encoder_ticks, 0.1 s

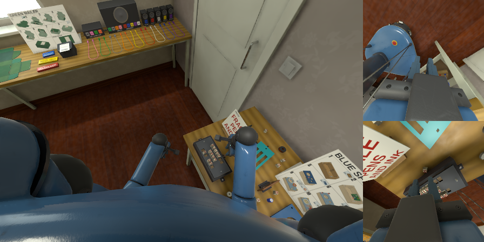R joints -5 -8 125 1 -113 91, 382 -188 866, 8 2 -100, -99 -8 -8, 25. L joints -10 -11 98 0 -86 79, 356 167 698, 0 0 -100, 93 -36 0, 20. Torso joints 677. Base. Camera 97 12 1586, 50 9 -86, 17 -98 0
1992,1956,3474,2054,766,3079,25,1932,1918,3161,2046,1067,2951,20,677,0,0,2048

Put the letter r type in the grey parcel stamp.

1996,1973,3424,2048,759,2878,25,1932,1918,3161,2046,1067,2951,20,677,0,0,2048
